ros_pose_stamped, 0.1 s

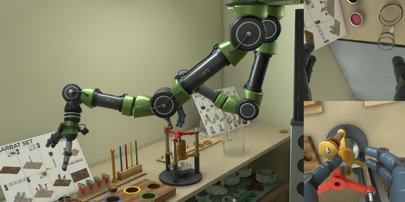R 504 -109 246, 0 0 -100, -36 -93 0, 38, tips 0 -29 145, 12 26 146, -12 25 146. L 729 506 275, 47 14 -87, -80 49 -35, 126, tips 0 75 145, 12 -74 147, -12 -74 147. Base. Camera -213 1584 744, 44 -88 -20, -90 -43 -5
right_pose: {position: {x: 0.5041, y: -0.1088, z: 0.2461}, orientation: {x: -0.983, y: 0.182, z: -0.002, w: 0.002}}
right_gripper: {position: 0.0376}
right_thumb: {thumb_x: 0.0000, thumb_y: -0.0291, thumb_z: 0.1451}
right_index: {index_x: 0.0115, index_y: 0.0258, index_z: 0.1463}
right_middle: {middle_x: -0.0115, middle_y: 0.0254, middle_z: 0.1462}
left_pose: {position: {x: 0.7286, y: 0.5060, z: 0.2749}, orientation: {x: -0.501, y: 0.828, z: -0.063, w: 0.245}}
left_gripper: {position: 0.1261}
left_thumb: {thumb_x: 0.0000, thumb_y: 0.0752, thumb_z: 0.1454}
left_index: {index_x: 0.0115, index_y: -0.0741, index_z: 0.1465}
left_middle: {middle_x: -0.0115, middle_y: -0.0741, middle_z: 0.1465}
base: {forward: 0.0000, left: 0.0000, turn_left: 0.000}

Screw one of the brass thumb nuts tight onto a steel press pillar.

right_pose: {position: {x: 0.5169, y: -0.0918, z: 0.2463}, orientation: {x: -0.996, y: 0.091, z: -0.001, w: 0.002}}
right_gripper: {position: 0.0298}
right_thumb: {thumb_x: 0.0000, thumb_y: -0.0231, thumb_z: 0.1441}
right_index: {index_x: 0.0115, index_y: 0.0208, index_z: 0.1453}
right_middle: {middle_x: -0.0115, middle_y: 0.0214, middle_z: 0.1452}
left_pose: {position: {x: 0.7284, y: 0.5057, z: 0.2750}, orientation: {x: -0.501, y: 0.828, z: -0.063, w: 0.245}}
